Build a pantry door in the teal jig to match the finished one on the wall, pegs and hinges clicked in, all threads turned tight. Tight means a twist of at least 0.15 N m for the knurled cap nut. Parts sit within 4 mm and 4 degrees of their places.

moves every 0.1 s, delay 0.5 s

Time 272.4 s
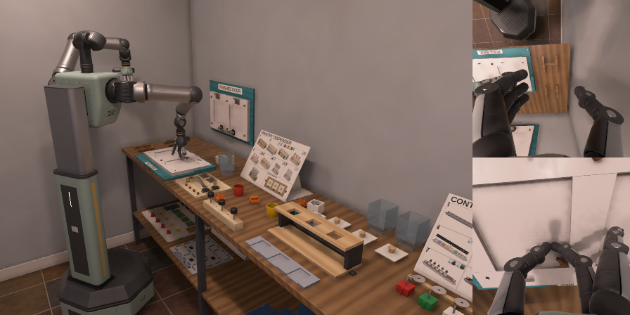C519 R415687804500600500445500583000t500491645i523592638m500505647r477590638e443577747 L317585881500600500457500590076t500548645i523454647m500454646r477454647e257508832

R499488499
R500485499
R500485499e500491502
R499490499
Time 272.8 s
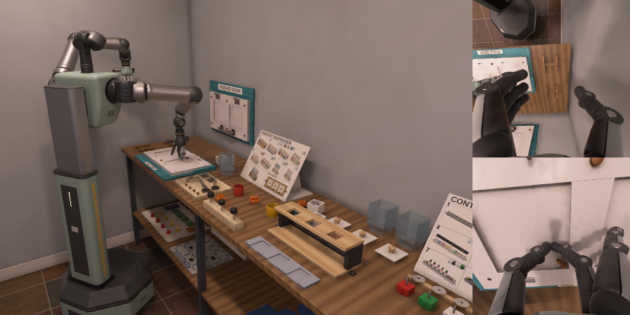C519 R414686804500600500445500584000t500491645i523592638m500505646r477590638e443577747 L317585881500600500457500590076t500548645i523454647m500454646r477454647e257508832

hold
Rm500497498
hold
R499500500500498499500t500501498
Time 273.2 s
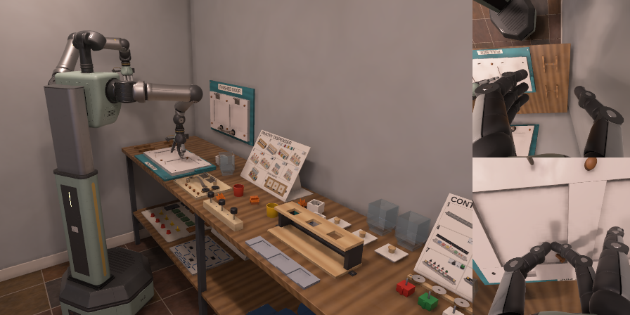C519 R414681804500600500445500584000t500491645i523592638m500505646r477590638e443574746 L317585881500600500457500590076t500548645i523454647m500454646r477454647e257508832

R501500504500494500500t500501499
R504501508500489500500
R505502511500485500500
R506502512500483500500
R506502512500482500500
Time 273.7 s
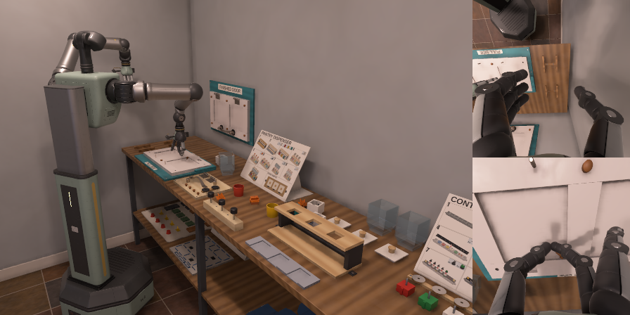C519 R414679804500600500445500584000t500491645i523592638m500506646r477590638e443573746 L317585881500600500457500590076t500548645i523454647m500454646r477454647e257508832

R506502512500483500500t500502499
R506503512500482500500
R506503512500482499500
R505502512500483499500m500496499
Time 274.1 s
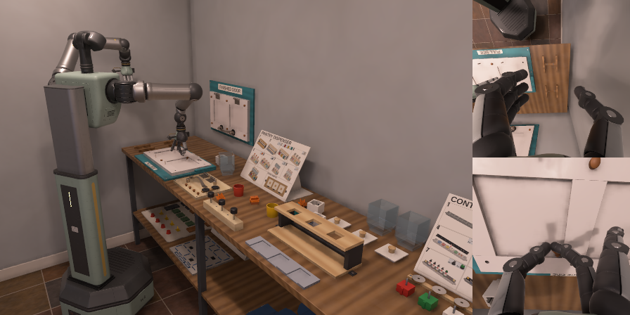C519 R416680807500600500433500574000t500491644i523592638m500506646r477590638e443573748 L317585881500600500457500590076t500548645i523454647m500454646r477454647e257508832

R506502513501483500500e494496515
R506502512501483500500e494495515
R505502510500485500500e494499514
R503505507500489500500e495504511
